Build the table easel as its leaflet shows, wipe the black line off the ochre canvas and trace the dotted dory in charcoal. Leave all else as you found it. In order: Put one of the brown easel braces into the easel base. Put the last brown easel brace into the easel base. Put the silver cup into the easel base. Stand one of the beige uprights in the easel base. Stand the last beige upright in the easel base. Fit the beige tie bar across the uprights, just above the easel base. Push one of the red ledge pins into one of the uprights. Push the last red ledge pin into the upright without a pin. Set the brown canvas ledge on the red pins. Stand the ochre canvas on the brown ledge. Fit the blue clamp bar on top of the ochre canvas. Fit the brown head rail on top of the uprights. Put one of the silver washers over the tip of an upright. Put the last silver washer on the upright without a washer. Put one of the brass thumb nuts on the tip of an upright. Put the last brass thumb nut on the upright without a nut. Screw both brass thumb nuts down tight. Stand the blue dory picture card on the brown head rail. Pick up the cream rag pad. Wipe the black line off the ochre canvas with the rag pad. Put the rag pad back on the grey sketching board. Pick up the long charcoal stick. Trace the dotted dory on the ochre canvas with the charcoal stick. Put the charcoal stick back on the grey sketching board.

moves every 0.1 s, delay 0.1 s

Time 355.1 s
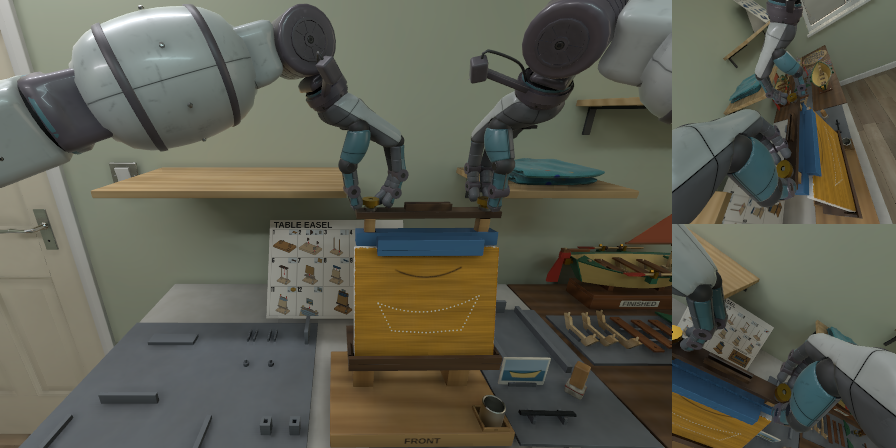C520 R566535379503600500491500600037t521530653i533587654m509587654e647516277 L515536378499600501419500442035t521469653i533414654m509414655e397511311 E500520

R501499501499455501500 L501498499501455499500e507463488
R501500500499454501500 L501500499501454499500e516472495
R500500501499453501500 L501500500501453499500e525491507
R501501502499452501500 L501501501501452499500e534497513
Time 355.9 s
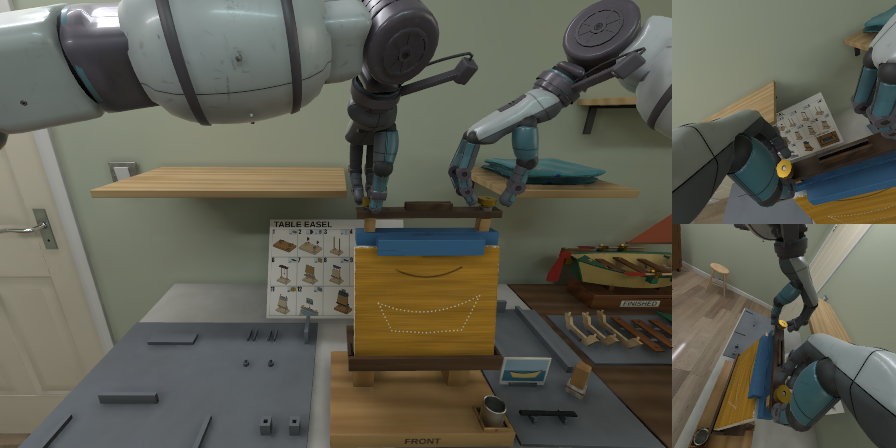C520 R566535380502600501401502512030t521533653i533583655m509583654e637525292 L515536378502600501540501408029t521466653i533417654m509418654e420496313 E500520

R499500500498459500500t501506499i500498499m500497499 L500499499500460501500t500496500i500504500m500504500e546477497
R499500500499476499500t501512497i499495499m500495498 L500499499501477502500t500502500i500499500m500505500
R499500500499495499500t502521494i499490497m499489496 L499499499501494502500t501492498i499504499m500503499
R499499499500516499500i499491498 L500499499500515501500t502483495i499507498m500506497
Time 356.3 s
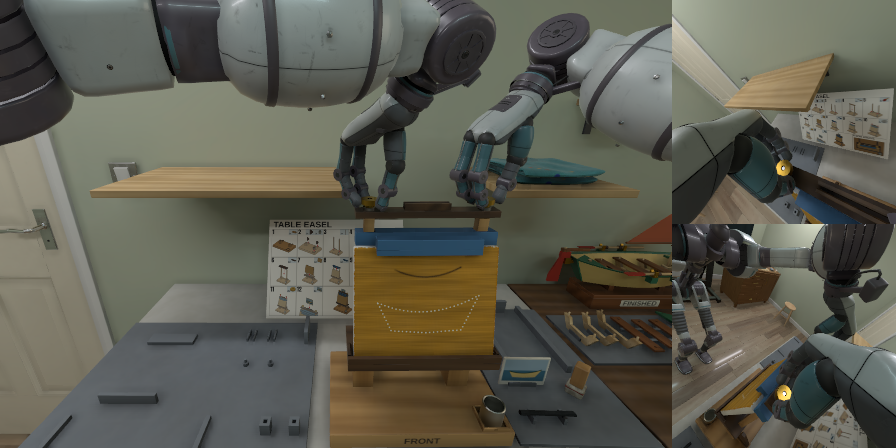C520 R566535379501600501406502465021t522538653i533579654m509580654e628525300 L515535378500600502577501436024t521465654i534420655m509421655e431490312 E500520

R499499499500533500500t501518495e526499476 L500499499500532501500t503480494i499509497m499506496e467504496
R500499499501545500500m500491497 L499499499500545501500t502486496i499507498m499505497
R500499499501552500500t501518495 L499498499500552501500t501484495i499509497m499506497
R500500499502553501500i499492498m500490497e534495460 L499499500500553500500t501482495i498511497m500507497
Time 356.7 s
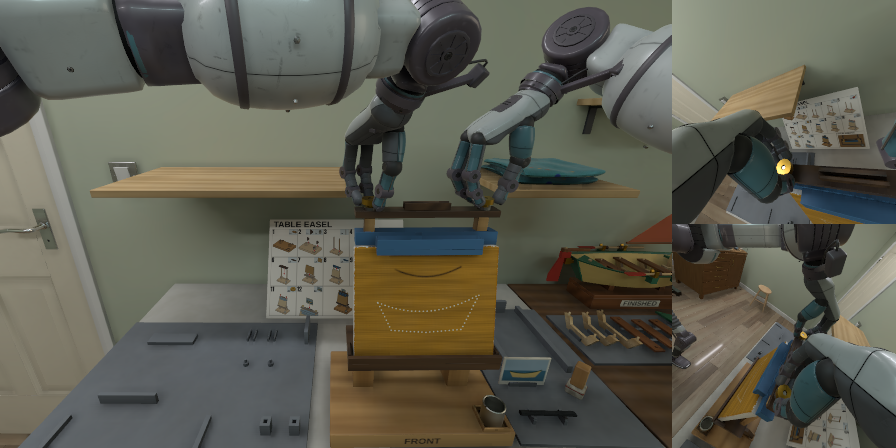C520 R566535380503600500401503514020t522539652i534578654m509580654e640525289 L515536378499600502539502408020t522461653i534420654m508422653e416494311 E500520

R499500500502550502500 L498499500500551500500t501481494
R500500499502548501500 L498499500500549500500
R500500500502548501500e511487480 L499499501500548500500i499512497
R500500500502547501500 L499499501499547499500
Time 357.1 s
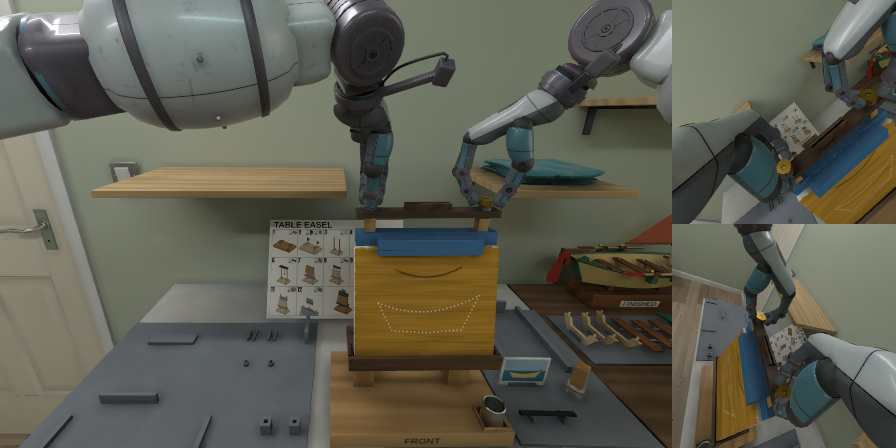C520 R566535380503600500434502575020t522538653i534577654m509580654e648520278 L515536377498600502469502405020t522461653i533420655m509422653e400507311 E500520

R500500500502547500500e499480492 L500499501499547499500
R501501500501547500500e493484502 L500499501500547500500
R500500500501546500500 L500499501500546500500
R500500500501545500500 L500500501499545500500e515521513
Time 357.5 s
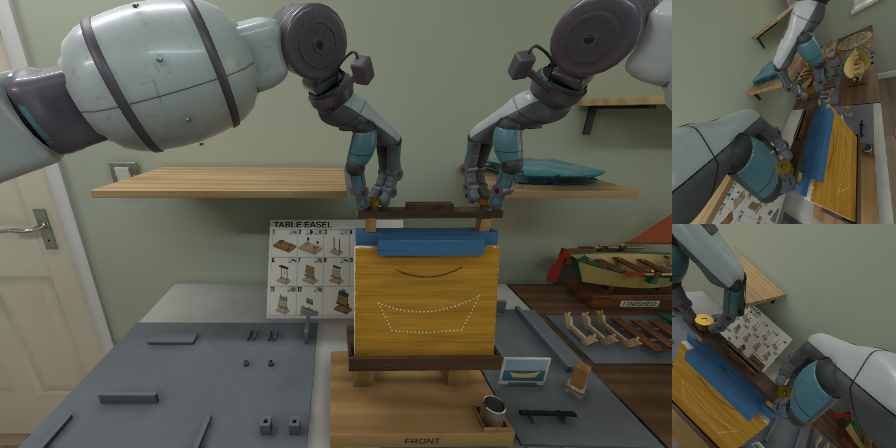C520 R566535379501600500495500600020t521538653i534577654m509580654e646514278 L515535378499600503417501444019t522461653i534420655m509422653e398520314 E500520

R500501501501546499500 L501500501499546501500
R501500500501549499500 L501500500499549501500e535514517
R501501500500551499500 L501500500499551501500t500482494
R501500500500548498500t503517495i498494498e462479528 L501500500499548501500
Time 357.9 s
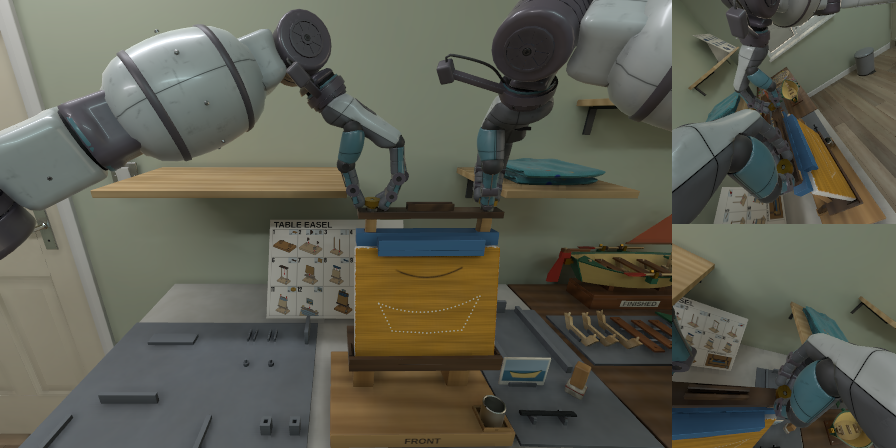C520 R566535380500600501558499581019t521539653i534577654m509580654e635506287 L515536378500600503400500508019t522461652i534420655m509422653e411526321 E500520

R501500500500543498500t503513497i499496499m499492497 L501500499499542502500
R501500498500528499500t504515496i499496499m499491497e476488515 L501500498500528502500
R502500498500512499500t504513497i499497499
Rt505515495i499495498m500490496 L501499498500503501500
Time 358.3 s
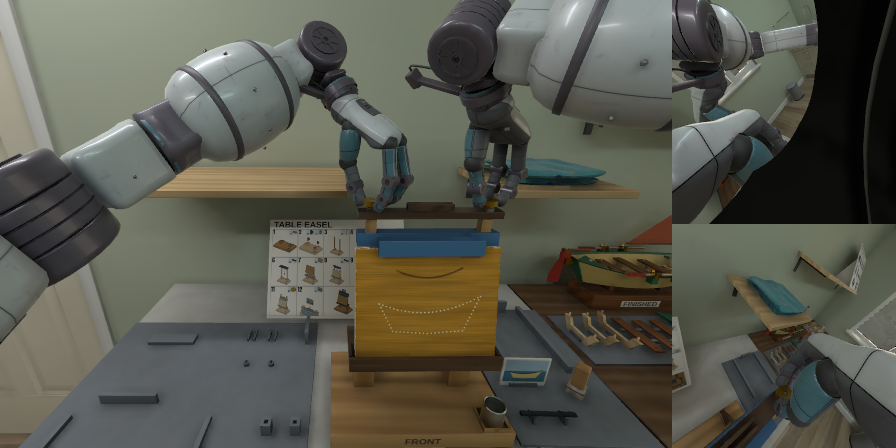C520 R566535380501600501590499543019t520538653i534576654m509580655e625501293 L515535378501600502417500555019t522461652i534421655m509422653e424527324 E500520

Rt505517495i499494498m499489496
Rt504518494
R501500499m499489495
hold
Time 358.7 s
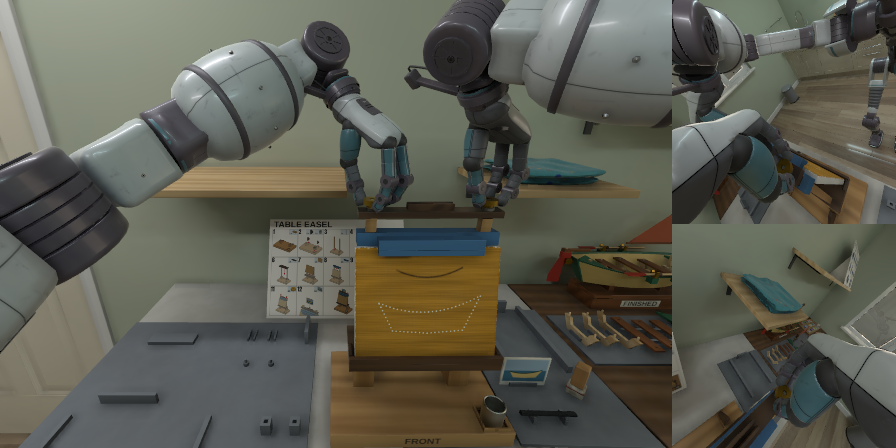C520 R566535380502600501590498543019t521539652i534577654m509580654e625501293 L515535378501600502417499556019t522461652i534421655m508422653e425527324 E500520

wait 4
R501500499499499500500t502511497i499496499m500493498 L501500498500499501500t499489497i498507498m500504499
R501500499499496500500t500502500i500499500m500499500 L501500498500495501500t500498500i500501500m500501500
R501500499500483500500t500499500i500501500m500501500 L501500499500483500500t500501500i500499500m500499500e478497494
R501500498500468500500 L500500499500469499500
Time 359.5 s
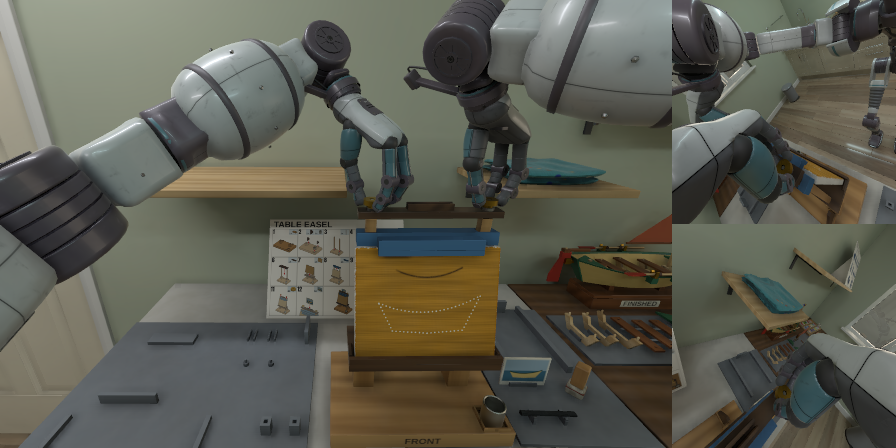C520 R566535380502600500588498547021t521537653i534577654m509580655e627501292 L515535378500600502415499552021t521463653i534421655m508422654e422526324 E500520

R500500498499456500500i500501500m500501500e534514475 L499500499500457499500i500499500m500498500
R500500499499450501500t499500500i500501500m500502500 L500500499501450498500t501500500i500499500
R501500499499449501500t499497500i500503500m500504500e536522472 L500499499501449498500t501502500i500496500m500496500
R501500499500450501500t499496500i500504500m500504500 L500499499501451497500t501505500i500494500m500494500
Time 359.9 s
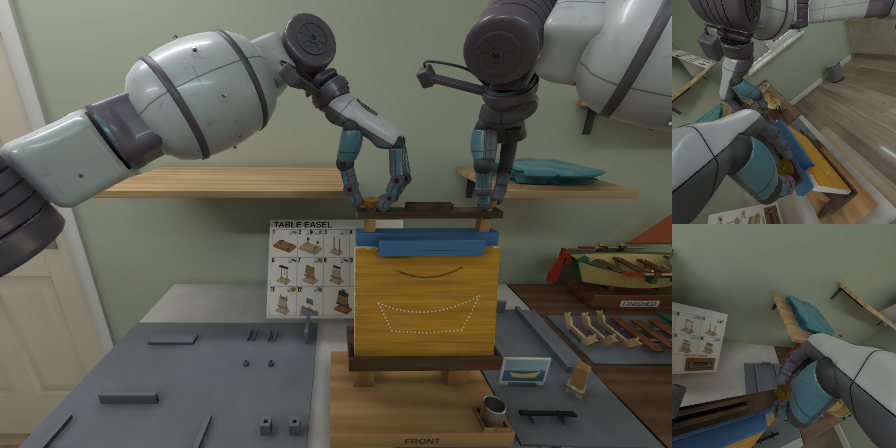C520 R566535380502600500546499589024t522536653i534579654m509582654e640509283 L515536378499600502400499493024t521464653i535420655m508420654e404523317 E500520

R501499499500452501500i500503500e525522479 L501498500501453497500t501506500i499495500m500496501e474473481
R501500500500453501500t500498500i500502500 L501499500501455498500t500505500m500498501
R500499501500454502500 L500499500501455498500t500502500
R500500501500454502500i500501500e508519498 L500499500501455498500m501499500e502466488
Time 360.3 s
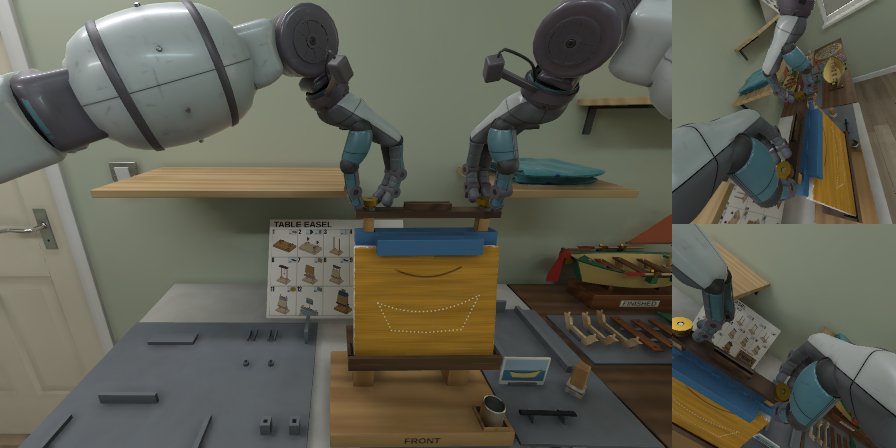C520 R566535379503600500481501598031t521532653i534583654m509585654e648517277 L515535378499600501425500433035t522470653i534414655m508415655e397511311 E500520

R501500501500454501500 L501500500501454498500
R501499501500453501500t500499500i500501500 L501500500501453499500e523479502
R501499501499452501500i499501500m500501500 L501500500501452499500
R500499502499451501500t500500501m500499500 L501500501500451499500i500502500m500501500
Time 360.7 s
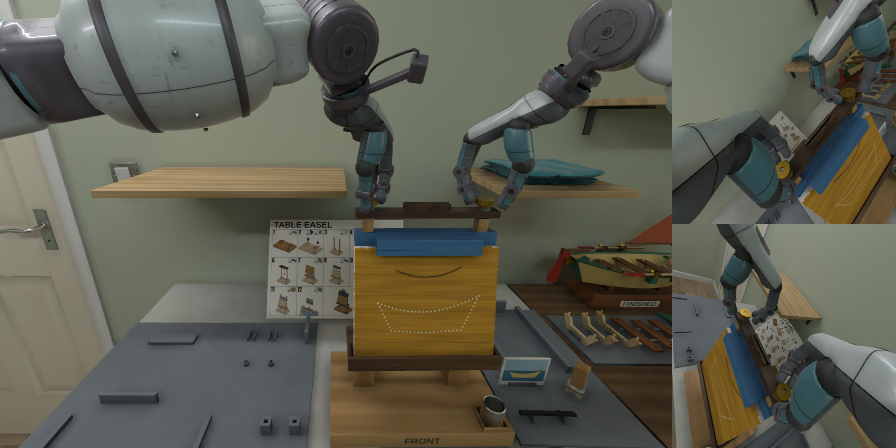C520 R566535379503600500425502566032t521532653i534584654m509585654e646523282 L515536378500600501481501402036t522470653i534414655m509414654e404502311 E500520

R500501502499448501500t500504500i500496500m500495500e474507533 L500500501500448500500t500496500i500505500m500505500e547474504
R500500501499444500500t500508500i500493500m500492500 L501500500500445500500t500493500i500506500m500508500
R499499501499448500500t500505500i500491500m500495500e462499539 L501499500501448501500t500490500i500506500m500505500e555481504
R499499501499455500500t500504500i500501500m500501499 L501500500501456501500t500497500i500506500m500505500e550477498
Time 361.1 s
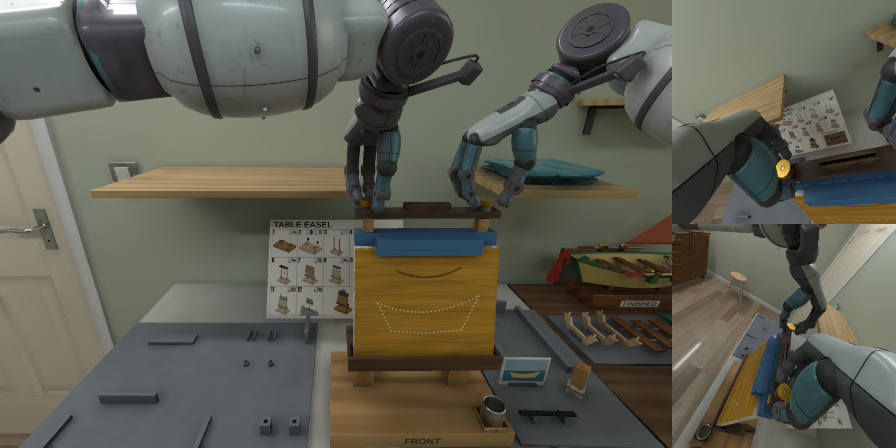C520 R566535379502600501400502498024t521536653i534580654m509581655e634525295 L515536378502600501552500415027t522466653i534419655m509419655e424493313 E500520

R499499501499471500500t500501499i500501500m500499499 L500499500501472501500t500497501i500505500m499500500e534478494
Rt501509497i499497499m500495498 Lt500496499i500503499m499504499
R499499499500506500500t502517495i499491498m499490497 L500499498500508501500t501487497i499505498m499508497
R499499499501519500500t502519494i499490497m499489496 L499499499500523501500t502485495i499506497m500510496
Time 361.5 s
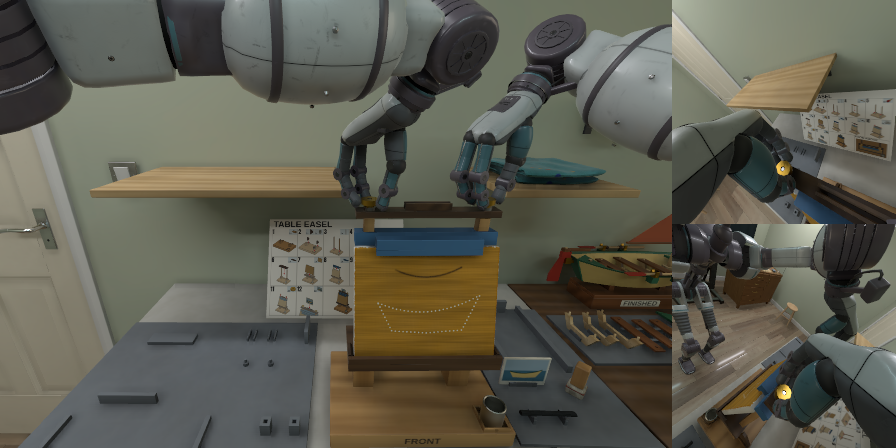C520 R566535380502600500406502466021t521538653i533579654m509580654e629525300 L515536378500600502577501436022t521463653i534423655m509419655e431488311 E500520

R500499499501529500500t502519495i499493498 L499499499500536501500t501489496i499506498m500509496
R500499499501535500500m500490497e528498473 L500499499500545501500t500486496i499509498m500511497
R500498499501539500500 L500498499500549500500t500484496m500511497
R499499499502539501500 L499498499500550500500t500482495i498510497m500511496
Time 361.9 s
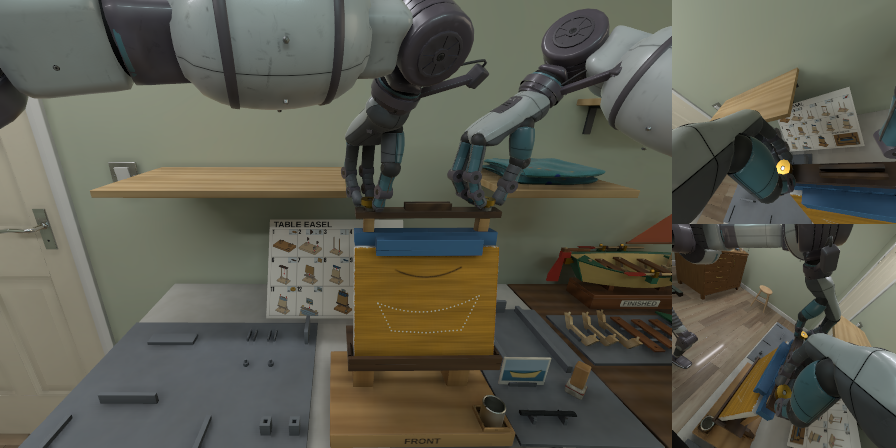C520 R566535380503600500400503508019t519539652i534577654m509579654e639524291 L515536378499600502533502405019t523462653i534424654m509421655e414493310 E500520

R499499500502535501500e523497472 L499499500500545500500t500480494m499512495
R500499500502530501500t506518494m499489496 L500499501500538499500
R501499500502519501500t506516495m499490496 L501499500500524499500t498480494
R501499500501508501500t507518494m499489495 Li499510497m500510496
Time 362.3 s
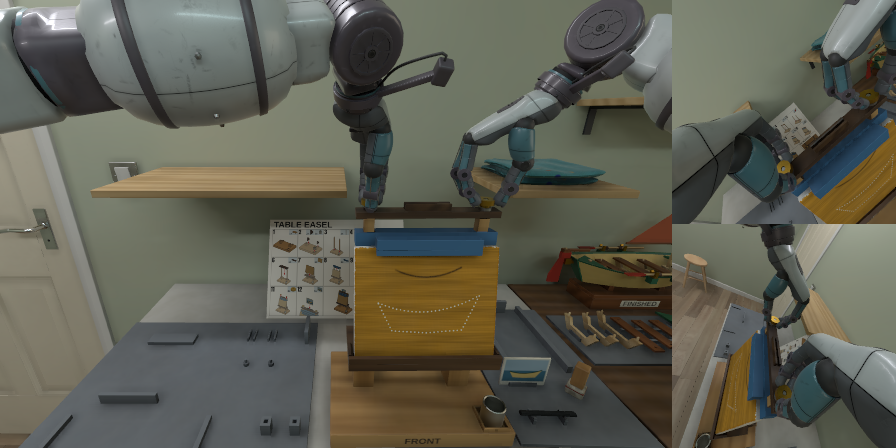C520 R566535379502600500415502552018t518539652i534577654m509579654e646523282 L515536378499600502474502403018t525462653i533424654m508423655e402503310 E500520

R501499500 L501499499500502499500
Rm500489496 Lt495480494
Rt508518495i498493498
Rt505511497i499496499m500494498 Lt497488496i499506498m500506497
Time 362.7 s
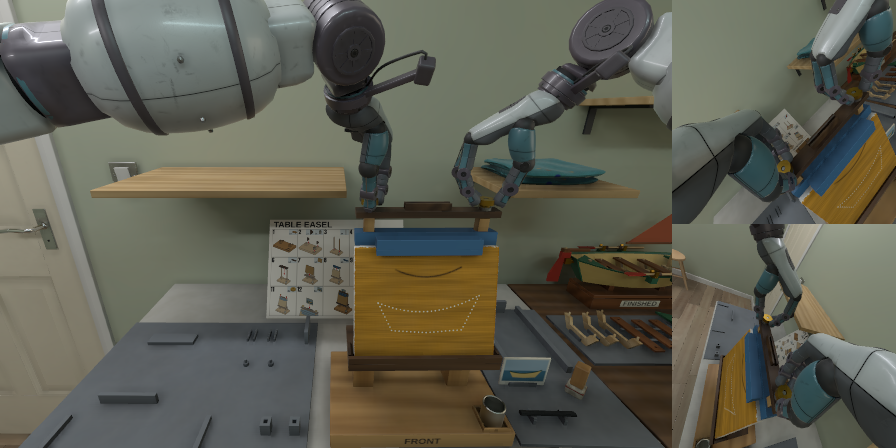C520 R566535379502600500416501554019t518539652i534577654m509579654e646523282 L515536378500600502471502404018t525462653i534424655m508422655e401504310 E500520

Rt501502500i500499500m500499500 Lt500498500i500501500m500501500
Rt500499500i500501500m499500500 Lt500501500i500499500m500499500
Rm499500500
Rt500500499i500501499m500501499 Lt500501500i500499500m500499500
Rt500499500i500501500m500501499 Li500499500
Rt500496500i500504500m500504499 Lt500504500i500496500m500496500
Rt502492501i499509501m500507500 Lt498508500i500492500m500492499
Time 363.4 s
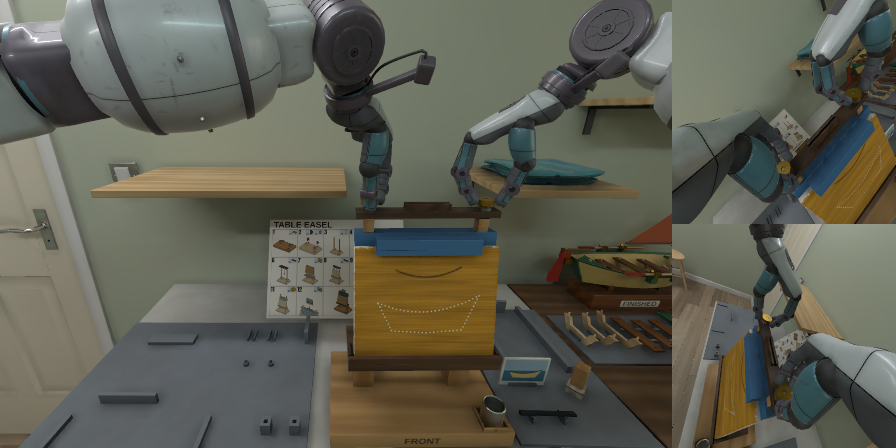C520 R566535380502600500416501555024t518536652i534580654m509582654e646523282 L515536378500600502470502405024t526464654i534421655m508420655e401504310 E500520

Ri499510500 Lt497507500i500492500m501491499
Rt503495500i499506500m501503500 Lt496504500m501495500
Rt502498500i500501500 Lm501499500
hold
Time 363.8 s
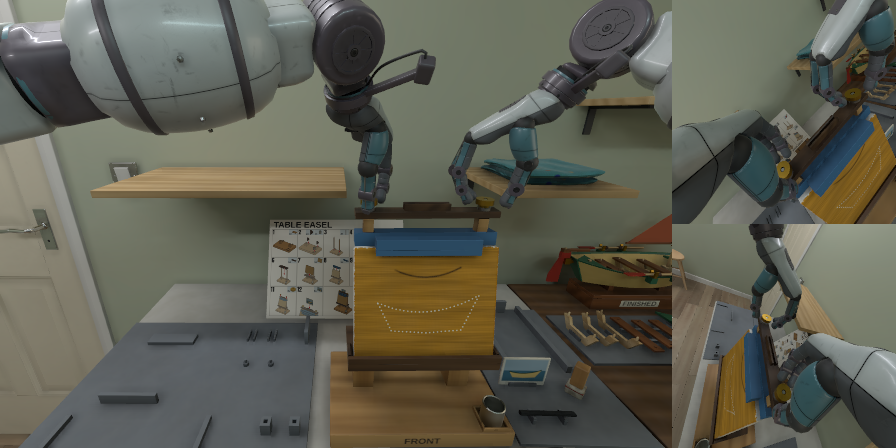C520 R566535380502600500416501555038t521529653i533588654m509587654e646523282 L515536378500600502470502405038t522471654i534413655m509412655e401504310 E500520

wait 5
L500501501
hold
hold
hold
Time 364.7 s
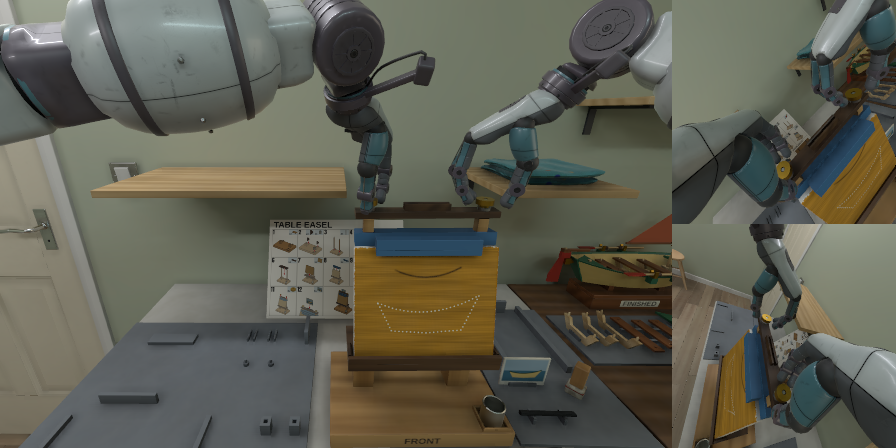C520 R566535380502600500416501555038t521529653i534587654m509587654e646523282 L515536378500600502470502405038t522471654i534413655m509412655e401504310 E500520

R500488500 L500488499
R501477500500501500500t500501500i500499500m500499500 L499477498
R504470500501505501500t500505500i500496500m500496500e497485498 L494473495503496499500e497485492
R509471502502510501500 L488480491505492498500e489486488
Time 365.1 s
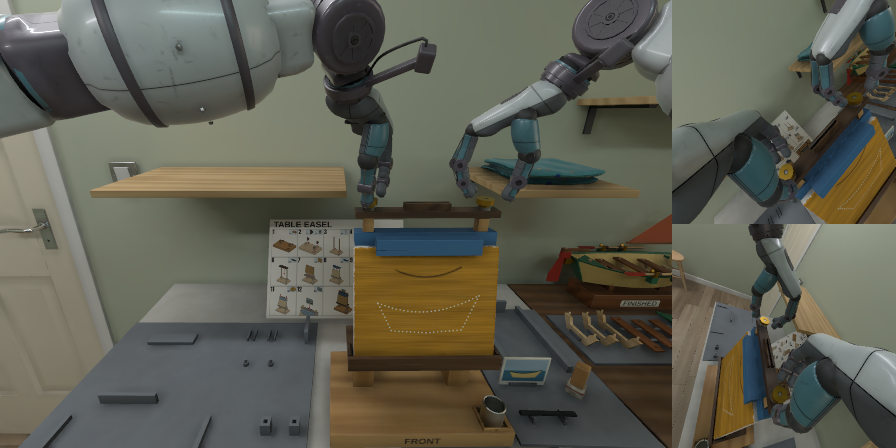C520 R566529380501600500417501556037t521529653i534587654m509587654e645520282 L515530377500600503471502404038t522471654i534413655m509412655e401501308 E500520

R514475503503514502500i500496500m500496500 L482488487508488497500e481489485
R517483504503517502500t501500500i500499500m499500500 L479497485509486496500e478494485
R520491504502519502500t501507498i500497499m499497499 L477504484510486496500e475497484
R521498504502519503500t500501500i500498500m500498500 L477510483511488497500e475500485
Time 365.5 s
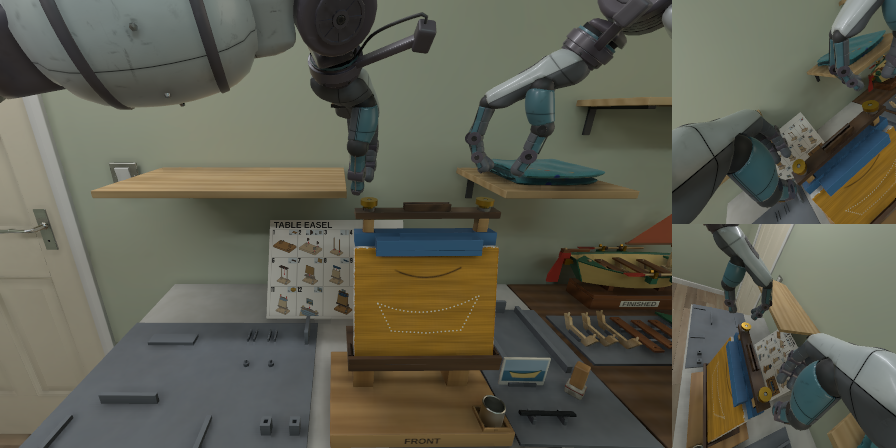C520 R572520381499600504431497572030t522533653i534583654m509583654e647517278 L507526373504599515488515402038t522471654i534413655m509412655e392498302 E500520

R521509503501519503500t500504500i500498500 L480521480511495498500e473508487
R521521501500519502500t500509498i499495499m500496499 L485532477510502500500e470516489
R520536499499518502500t500499501i500500501m500500501 L490542478507509502500e471524492
R520546498498517503500i500501501 L496544481504515503500e475527494
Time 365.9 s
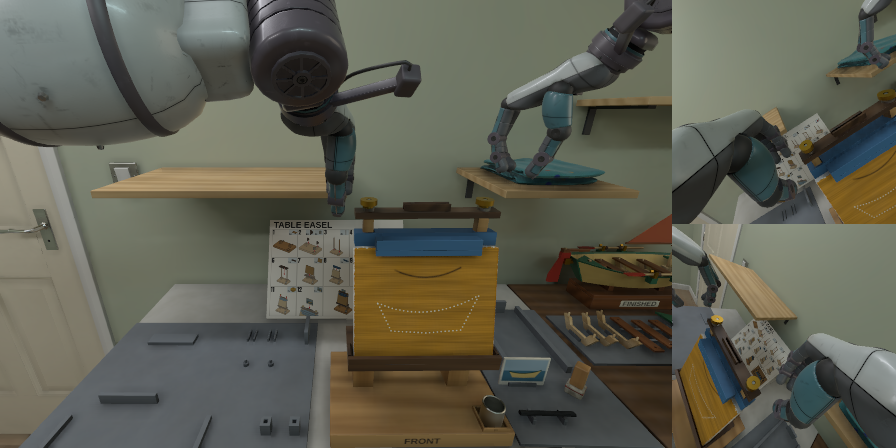C520 R580525382496600505453494588018t522540652i533579654m509580653e653521270 L500536365505595530493530405038t522471654i534413655m509412655e380504298 E500520

R521552497498517503500m500502501 L499546484503518504500e475527493
R521552497498516503500 L500546484503518504500
R519553497498515502500 L499548483503518503500
R517553498498513501500 L497551483503517502500e474535491
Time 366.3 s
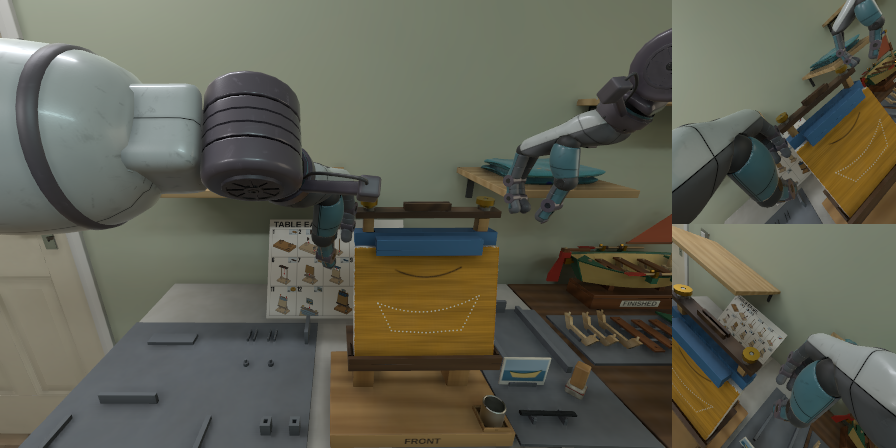C520 R589546381493600503476495597025t522535653i533581655m509581654e660529262 L499554358508594534469534411038t522471654i534413655m509412655e371516295 E500520

R516554499498512501500 L495553485503516500500e476536489
R516553500498510500500 L495553486503514499500e475538488
R515554500499509500500 L495554487503512498500e477541488
R514554501499507499500e504510493 L494555488503511497500e479542486
